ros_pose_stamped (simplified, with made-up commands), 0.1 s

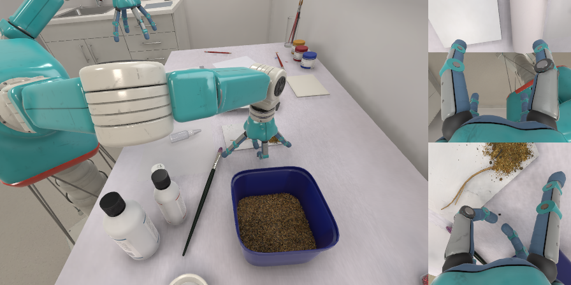R 432 -570 20, -1 1 -100, -55 -83 0, 14, tips 0 -14 111, 90 0 114, 0 14 111, -96 0 109. L 417 -36 262, 0 0 -100, 0 -100 0, 126, tips 0 73 123, 73 0 123, 0 -73 123, -73 0 123. Camera 88 -803 444, 46 57 -68, 72 -69 -8
right_pose: {position: {x: 0.4322, y: -0.5700, z: 0.0198}, orientation: {x: -0.957, y: 0.290, z: 0.003, w: 0.002}}
right_gripper: {position: 0.0138}
right_thumb: {thumb_x: 0.0000, thumb_y: -0.0137, thumb_z: 0.1108}
right_index: {index_x: 0.0901, index_y: 0.0000, index_z: 0.1137}
right_middle: {middle_x: 0.0000, middle_y: 0.0136, middle_z: 0.1112}
right_ring: {ring_x: -0.0963, ring_y: 0.0000, ring_z: 0.1085}
left_pose: {position: {x: 0.4174, y: -0.0361, z: 0.2622}, orientation: {x: 1.000, y: 0.001, z: -0.001, w: 0.000}}
left_gripper: {position: 0.1261}
left_thumb: {thumb_x: 0.0000, thumb_y: 0.0727, thumb_z: 0.1231}
left_index: {index_x: 0.0728, index_y: 0.0000, index_z: 0.1231}
left_middle: {middle_x: 0.0000, middle_y: -0.0728, middle_z: 0.1231}
left_ring: {ring_x: -0.0728, ring_y: 0.0000, ring_z: 0.1231}

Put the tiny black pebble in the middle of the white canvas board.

right_pose: {position: {x: 0.4330, y: -0.5700, z: 0.0204}, orientation: {x: -0.896, y: 0.444, z: 0.003, w: 0.002}}
right_gripper: {position: 0.0141}
right_index: {index_x: 0.0937, index_y: 0.0000, index_z: 0.1104}
right_middle: {middle_x: 0.0000, middle_y: 0.0138, middle_z: 0.1107}
right_ring: {ring_x: -0.0965, ring_y: 0.0000, ring_z: 0.1086}
left_pose: {position: {x: 0.4175, y: -0.0362, z: 0.2621}, orientation: {x: 1.000, y: 0.001, z: 0.000, w: 0.000}}
